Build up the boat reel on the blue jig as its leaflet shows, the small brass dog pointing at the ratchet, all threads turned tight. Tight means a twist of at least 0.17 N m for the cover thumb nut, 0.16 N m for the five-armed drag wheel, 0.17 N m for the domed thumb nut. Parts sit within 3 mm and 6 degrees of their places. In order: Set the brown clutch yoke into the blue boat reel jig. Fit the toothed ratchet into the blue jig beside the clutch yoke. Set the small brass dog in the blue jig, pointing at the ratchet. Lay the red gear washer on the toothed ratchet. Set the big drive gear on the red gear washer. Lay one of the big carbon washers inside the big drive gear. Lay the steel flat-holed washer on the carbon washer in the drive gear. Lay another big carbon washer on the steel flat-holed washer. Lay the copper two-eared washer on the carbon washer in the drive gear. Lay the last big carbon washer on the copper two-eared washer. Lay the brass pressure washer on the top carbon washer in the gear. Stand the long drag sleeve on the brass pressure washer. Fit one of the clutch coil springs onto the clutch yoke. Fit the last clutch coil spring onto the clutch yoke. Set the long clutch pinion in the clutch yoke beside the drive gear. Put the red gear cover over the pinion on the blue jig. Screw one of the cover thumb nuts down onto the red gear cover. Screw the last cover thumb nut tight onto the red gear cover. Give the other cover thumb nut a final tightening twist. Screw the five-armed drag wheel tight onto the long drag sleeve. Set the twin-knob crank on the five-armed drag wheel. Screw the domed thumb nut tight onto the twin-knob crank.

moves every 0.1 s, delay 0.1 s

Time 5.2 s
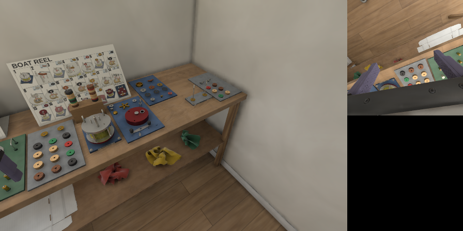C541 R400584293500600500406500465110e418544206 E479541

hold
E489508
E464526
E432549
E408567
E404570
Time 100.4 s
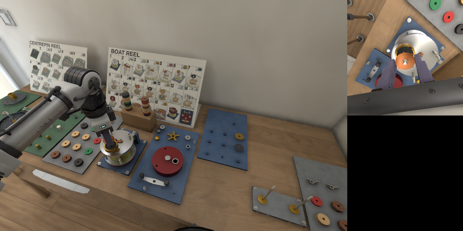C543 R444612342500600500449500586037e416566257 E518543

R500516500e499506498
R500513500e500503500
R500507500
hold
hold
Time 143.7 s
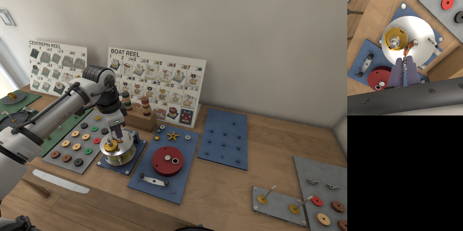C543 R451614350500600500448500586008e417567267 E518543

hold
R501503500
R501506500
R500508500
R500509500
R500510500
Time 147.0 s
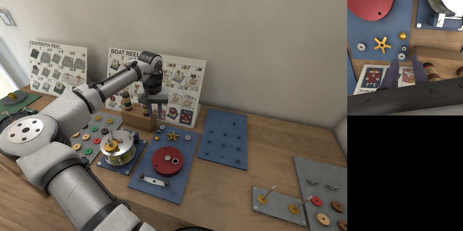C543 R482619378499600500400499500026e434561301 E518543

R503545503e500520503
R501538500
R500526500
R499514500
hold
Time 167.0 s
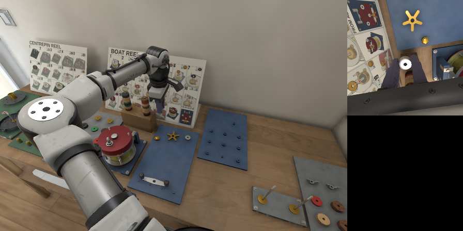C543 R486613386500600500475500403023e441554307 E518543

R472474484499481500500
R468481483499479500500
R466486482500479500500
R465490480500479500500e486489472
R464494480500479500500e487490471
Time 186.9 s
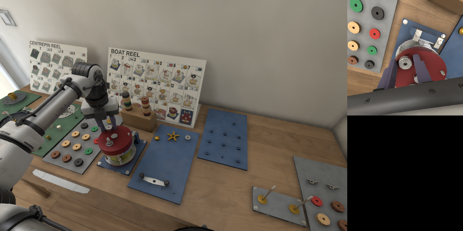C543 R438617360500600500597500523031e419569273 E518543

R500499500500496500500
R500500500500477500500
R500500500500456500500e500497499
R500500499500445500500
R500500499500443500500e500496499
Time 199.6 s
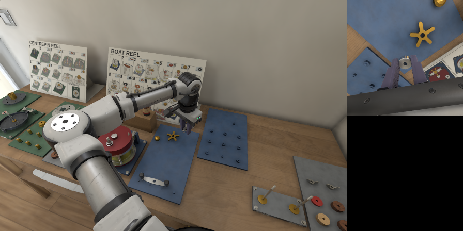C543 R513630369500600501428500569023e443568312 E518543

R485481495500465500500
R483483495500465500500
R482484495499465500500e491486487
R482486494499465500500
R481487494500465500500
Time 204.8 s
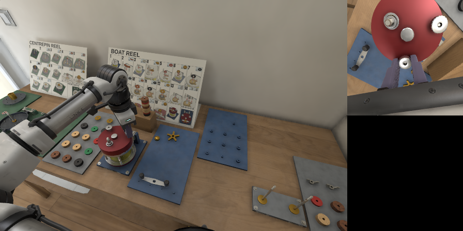C543 R458616353500600500456500590023e419568273 E518543

R499500500500558500500e499506499
R499500500501558500500
R499500500500557500500e500505501
R499500500500557500500e500504501
R499500500500558500500e499503498
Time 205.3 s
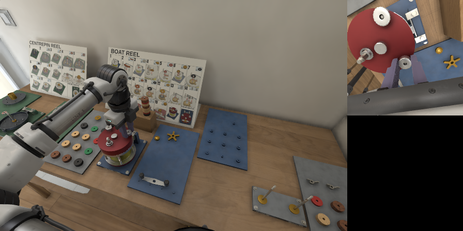C543 R458616353500600500558500581023e419571273 E518543

R499500500500558500500
R499500500500554500500e500505501
R499500500500534500500
hold
hold
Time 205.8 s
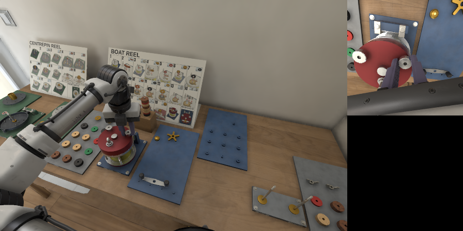C543 R458616353500600500600500501023e419573274 E518543

hold
R499500500500500500510
R499500500500500500507
hold
hold
hold
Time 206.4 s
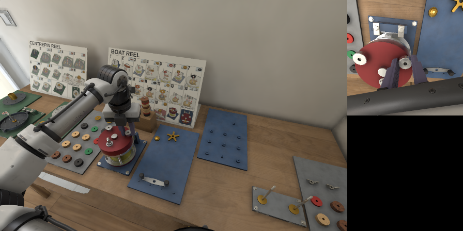C543 R458616353500600500600500499030e419573274 E518543

hold
R501500500500487500500
R501500500500465500500e499496497
R500500500500449500500
R500500500500444500500e500494499
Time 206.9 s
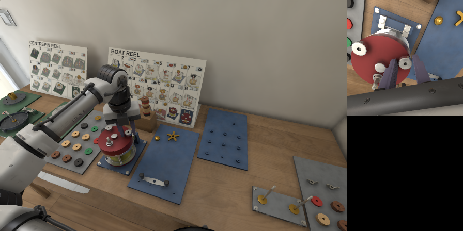C543 R458616353500600500594500533030e419572273 E518543

R500500500500444500500
R500500500500444500500e500495499
R500500500500444500500
R500500500500444500500e500492498
R500500500500444500500
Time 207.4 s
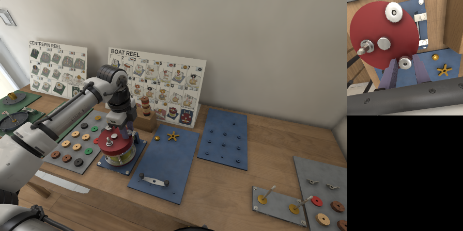C543 R458616353500600500518500598030e419570273 E518543

R500500500500444500500
R500500500500444500500e500493498
R500500500500444500500
R500500500500444500500e501492500
R500500500500444500500
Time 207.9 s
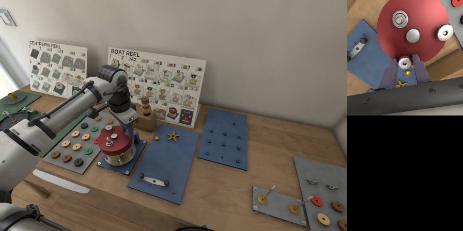C543 R458616353500600501424500565030e419566272 E518543

R500500500499444500500e501492500
R500500500500444499500
R500500500500444500500e501490498
R500500499500444500500
R501499500500444500500e502489500
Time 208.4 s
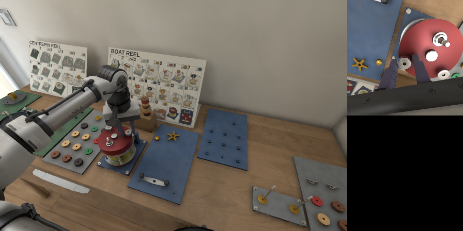C543 R458616353500600500406500467030e419562272 E518543

R501500500500444500500
R500500500500444500500e502489499
R500500500500444499500
R500499500500444499500e502488498
R500500500500444500500
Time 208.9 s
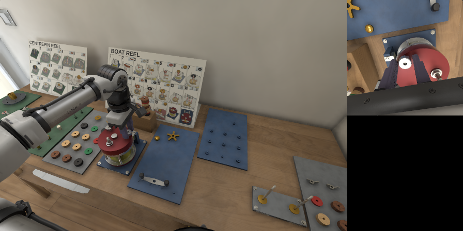C543 R458616353500600500482500402030e420557271 E518543

R500500500500457500500
R500500500500479500500
hold
hold
R500500500500500500469
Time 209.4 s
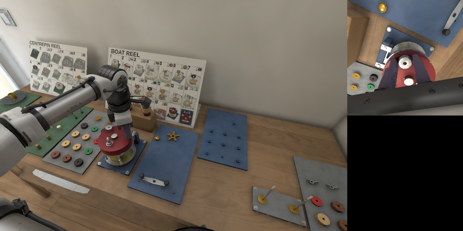C543 R458616353500600500532500405030e421553271 E518543

hold
hold
hold
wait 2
R500500500500504500500
R500500500500524500500e499504500
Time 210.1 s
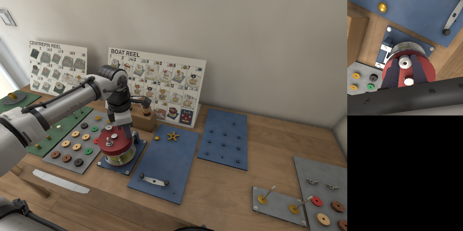C543 R458616353500600500532500405024e421553271 E518543

R500500500500545500500
R500500500500554500500e498510501
R500500500500555500500
R500500500500556500500e498510501
R500500500500556500500
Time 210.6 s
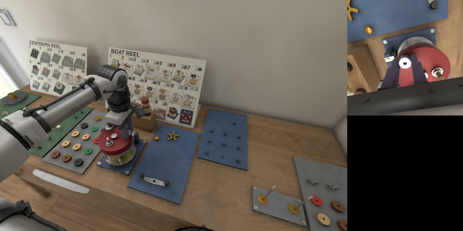C543 R458616353500600500458500409024e420558271 E518543

R500500500500556500500e499507501
R500500500500556500500
R500500500500557500500e498509499
R500500499500557500500
R500500499500556500500e499507500
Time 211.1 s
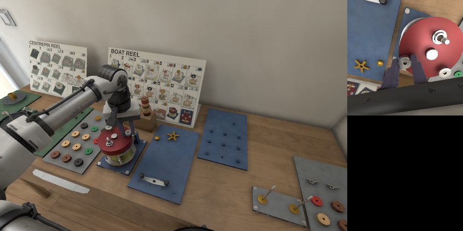C543 R458616353500600500400500492024e419563272 E518543

R500500499500556500500
R499500499500556500500e499508500
R499500500500556500500e499507500
R499500500500556500500e499505499
R499500500500556500500
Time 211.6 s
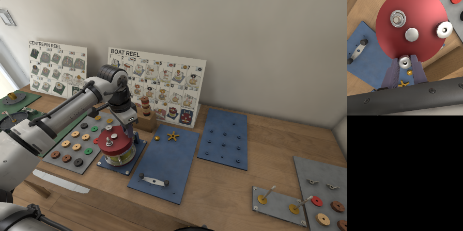C543 R459616353500600500443500582024e419567272 E518543

R499500500500556500500e499506499
R499500500500556500500
R499500500500556500500e500505501
R499500500500556500500
R499500500500556500500e500505501
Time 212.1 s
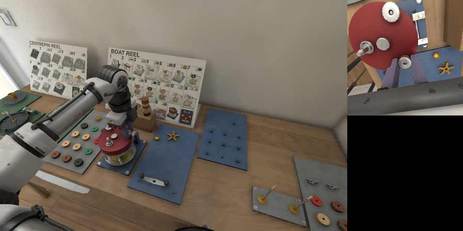C543 R459616353500600500543500590024e418570273 E518543

R499500500500556500500e500501500
R499500500500556500500
R499500501500553500500e500505501
R499500501500533500500
R500500501500512500500
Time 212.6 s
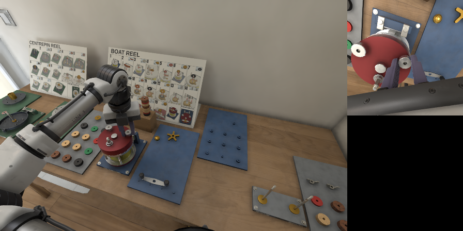C543 R459616353500600500600500510024e418573273 E518543

hold
hold
R499500501501499500510
R499500501501499500507
hold
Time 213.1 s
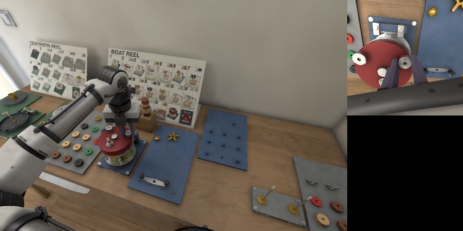C543 R459617353500600500600500499024e418574274 E518543

hold
R501500500500496500500
R501500499500477500500e500495499
R500500500500456500500
R500500500500445500500
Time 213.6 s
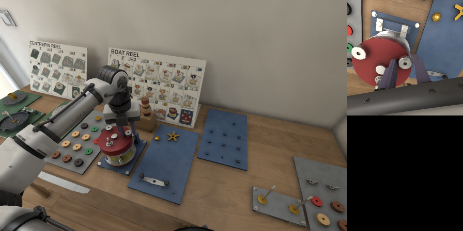C543 R458616353500600501597500522031e418572273 E518543

R500500500500444499500e500495499
R500500500500444499500
R500500500500443500500e500494499
R500500500499443500500
R500500500500444500500e500492498
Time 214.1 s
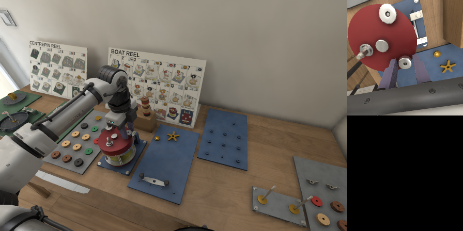C543 R459616353500600500529500596031e418570273 E518543

R500500500500444500500
R500500500500444500500
R500500500499444500500e500494499
R500500500500444500500
R500500500500443500500e500491497
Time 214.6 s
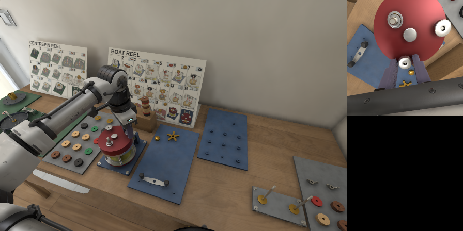C543 R458616353500600500431500573031e419567272 E518543

R500500500500443500500
R500500500500444500500e501491499
R500500500500444500500
R500500500500444499500e501492499
R500500500500444499500
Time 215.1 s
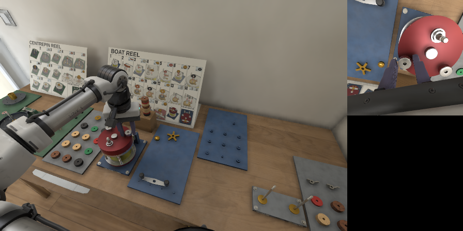C543 R458616353500600500403500476031e419563272 E518543

R500500500500444500500e501490498
R500500500500443500500
R500500500500443500500e502489499
R500500500500444500500
R500499500500444499500e503488500
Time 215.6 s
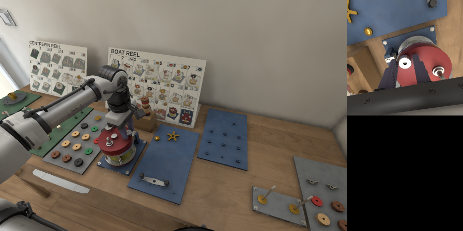C543 R458616353500600500473500404031e420558271 E518543

R500500500500448499500
R500500500500467500500
R500500500500488500500
hold
R500500500
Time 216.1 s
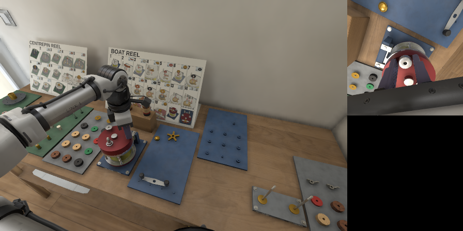C543 R458616353500600500533500406031e420554271 E518543

R500500500500500500469
hold
hold
hold
R500500500500504500500
R500500500500524500500e500503502
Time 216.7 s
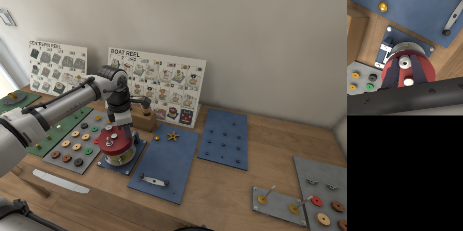C543 R458616353500600500532500405023e420554271 E518543

R500500500500545500500
R500500500500554500500e498510501
R500500500500556500500
R500500500500556500500e498510501
R500500500500556500500
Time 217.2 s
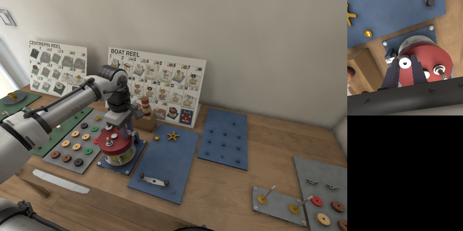C543 R458616353500600500449500414023e420558271 E518543

R500500500500556500500e498510500
R500500500500556500500e499508501
R500500500500557500500
R500500500500557500500e499509501
R500500499500556500500e499505499
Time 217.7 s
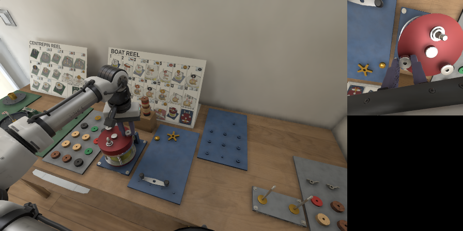C543 R458616353500600500400500501023e419563272 E518543

R500500499500556500500
R499500499500556500500e499508500
R499500499500556500500
R499500499500556500500e500505501
R499500500500557500500
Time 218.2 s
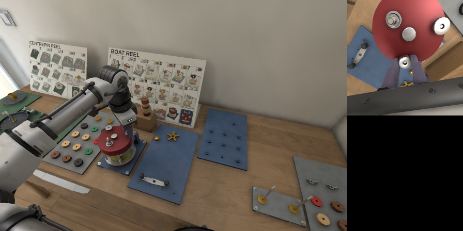C543 R459617353500600500451500587023e419568273 E518543

R499500500500557500500e500505501
R499500500500556500500
R499500500500556500500e500505501
R499500500500556500500e500502500
R499500500500556500500
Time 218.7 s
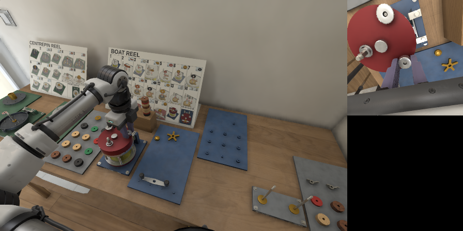C543 R459617353500600500552500586023e418571273 E518543

R499500500500556500500e500503500
R499500500500557500500
R499500500500553500500e500502500
R499500500500533500500
hold
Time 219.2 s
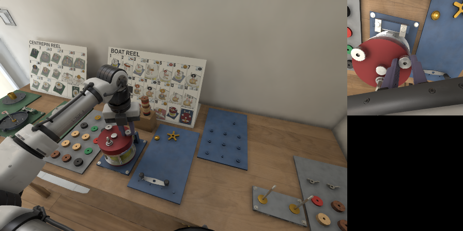C543 R459616353500600500600500504023e418572273 E518543

hold
R500500501500500500500
hold
R500500500500500500510
R499500500500499500508
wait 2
R500500500500496500500
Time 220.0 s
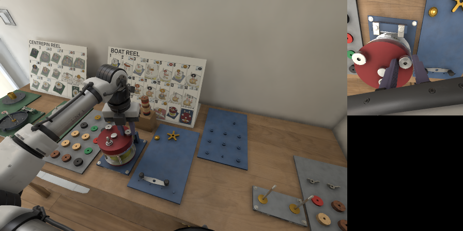C543 R458616353500600500600500500031e418572273 E518543

R501500501500477500500
R501500501500456500500
R500500500500445500500e500494499
R500500500500443500500
R500500500500444500500
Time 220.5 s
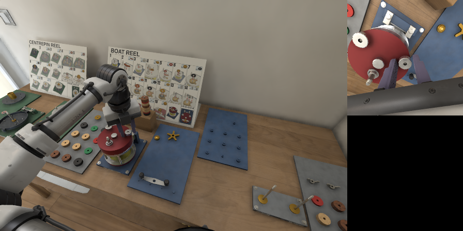C543 R458616353500600500585500552031e419571273 E518543

R500500500500444500500e500494499
R500500500500443500500
R500500499500443500500e500492498
R500500500500443500500
R500500500499444500500
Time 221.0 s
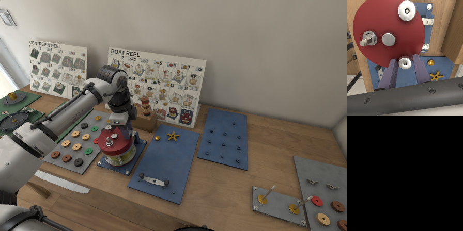C543 R458616353500600501497499600031e418569272 E518543

R500500500499444499500e500495499
R500500500500443500500
R500500500500443500500e500490497
R500500500500444500500
R500499500500443500500
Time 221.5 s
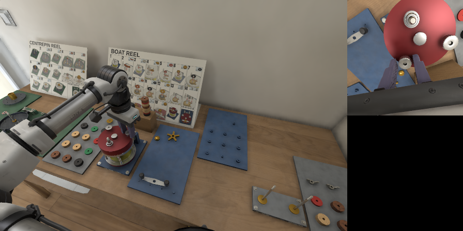C543 R458617353500600500411500546031e419566272 E518543

R500500500500443500500e501492499
R500500500500444500500
R500500500500444500500e501491499
R500500500500443500500
R500500500500443499500e502490500
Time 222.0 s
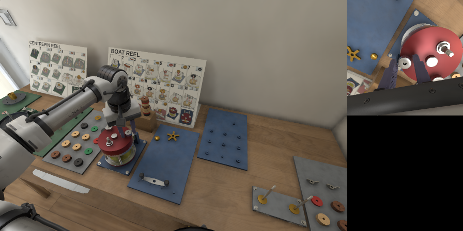C543 R458616353500600500416500445031e419561271 E518543

R500500500500444499500
R500500500500444500500e502488498
R500500500500443500500
R500500500500447500500
R500500500500467500500e502492500
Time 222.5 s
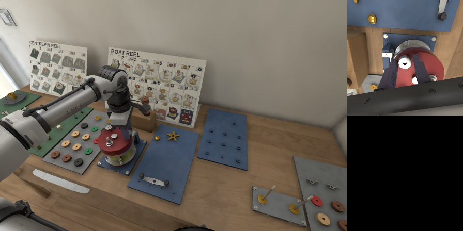C543 R458616353500600500507500400031e420556271 E518543

R500500500500488500500
hold
hold
R500500500500500500469
hold
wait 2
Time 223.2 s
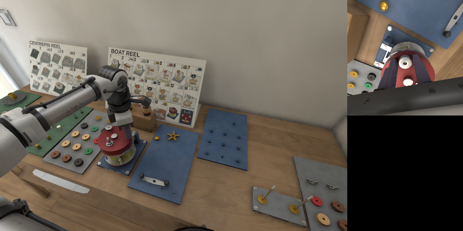C543 R458616353500600500536500407031e421554271 E518543

hold
hold
R500500500500504500500
R500500500500524500500
R500500500500545500500e498510501
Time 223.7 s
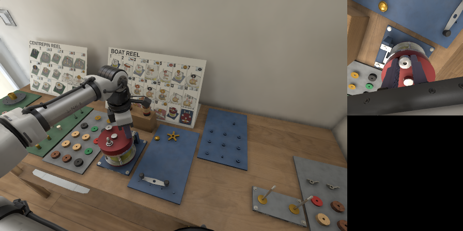C543 R458616353500600500530500404023e420554271 E518543

R500500500500554500500
R500500500500556500500e498510501
R500500500500557500500
R500500500500557500500e499509502
R500500500500556500500
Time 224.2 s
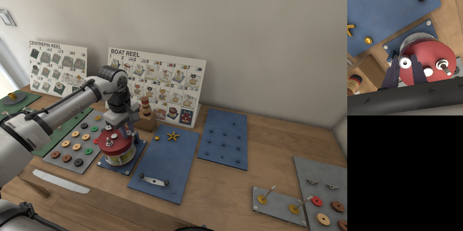C543 R458617353500600500434500425023e419560271 E518543

R500500500500556500500e499508501
R500500500500556500500
R500500500500557500500e499506500
R500500500500557500500
R500500500500556500500e499507500
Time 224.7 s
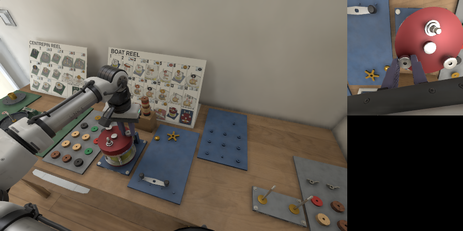C543 R459617353500600500402500520023e419564272 E518543

R500500500500556500500
R500500500500557500500e499507500
R499500500500557500500
R499500500500556500500e500505501
R499500500500556500500
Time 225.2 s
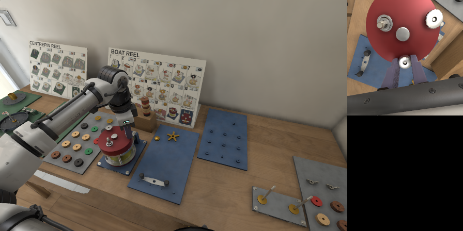C543 R459617353500600500469500595023e418569273 E518543

R499500500500557500500e500505501
R499500500500557500500e500504501
R499500500500557500500e500504501
R500500500500557500500e500502500
R500500499500553500500
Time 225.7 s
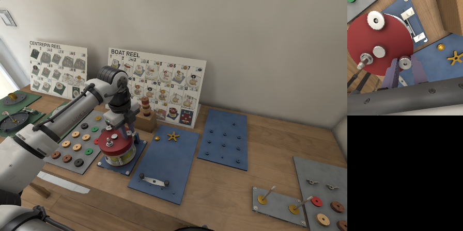C543 R458617353500600500567500574024e419572273 E518543

R500500499500534500500
R500500500500513500500
hold
hold
R500500500500514500500
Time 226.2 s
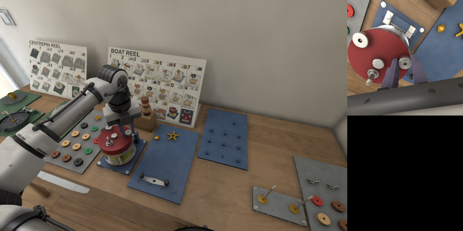C543 R459616353500600500591500542024e419572273 E518543

R500500500500527500500e500500500
R500500500500531500500
R500500500500529500500
R500500500500520500500
hold
